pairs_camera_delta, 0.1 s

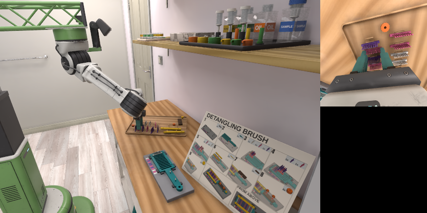R -137 132 1226, 4 92 38, 16 -38 91, 38. Base. Camera 620, -4 -92 -38

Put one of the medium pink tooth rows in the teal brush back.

position x=+0 y=-3 z=-1 rotation rx=+0.0 ry=+0.1 rz=+0.0 grip=-5 | base forward=+0 left=+0 turn_left=+0.0
